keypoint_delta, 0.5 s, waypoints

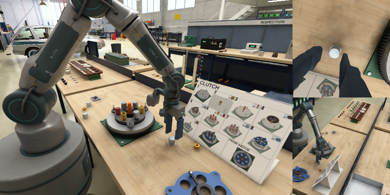R 103 434 570, 0 100 0, -60 0 80, 46. Base. Camera 494, 0 42 91, 100 1 0

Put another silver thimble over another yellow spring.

R501538498500499500500500500 B500500500
